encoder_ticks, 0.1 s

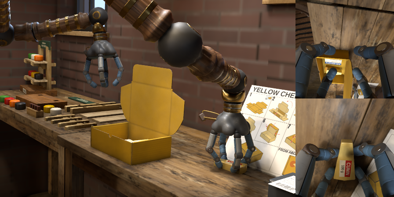R joints 37 52 -89 67 53 -76 52, 740 -221 21, 1 0 -100, 95 -31 1, 57, tips 0 -30 178, 37 2 178, 2 46 178, -47 -1 177. L joints -93 -51 85 121 63 -97 -87, 521 350 227, 4 -20 -98, 49 85 -16, 65, tips 0 42 179, 43 0 178, 0 -43 178, -43 0 179. Torso joints 543. Base. Camera -165 -1270 452, 48 86 -16, 88 -48 4
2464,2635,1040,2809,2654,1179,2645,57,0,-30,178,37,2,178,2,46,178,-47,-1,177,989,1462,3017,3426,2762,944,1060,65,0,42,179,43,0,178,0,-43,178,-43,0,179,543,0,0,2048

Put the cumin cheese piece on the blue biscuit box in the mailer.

2469,2638,1041,2823,2654,1168,2650,42,0,-25,175,27,-4,174,0,39,176,-42,2,176,989,1462,3017,3426,2762,944,1060,66,0,43,178,43,0,179,0,-43,178,-43,0,179,543,0,0,2048
